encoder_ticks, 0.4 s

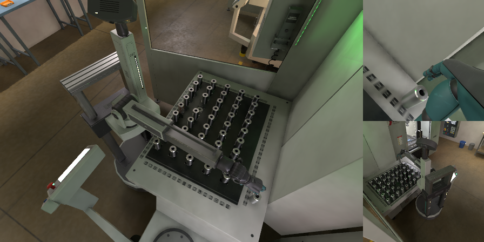R joints -10 94 292 15 -55 -23, 914 205 141, 7 4 -100, 88 48 8, 93, tips 15 -9 122, 24 103 119, 6 104 123, -8 32 78, -18 32 70. Torso joints 623. Base. Camera 831 -275 1216, -40 40 -83, 71 70 0
1938,3114,292,2223,1425,1783,93,15,-9,122,24,103,119,6,104,123,-8,32,78,-18,32,70,623,0,0,2048

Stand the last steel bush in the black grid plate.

1956,3101,321,2224,1443,1775,93,15,-9,122,24,103,119,6,104,123,-8,31,77,-18,32,71,623,0,0,2048
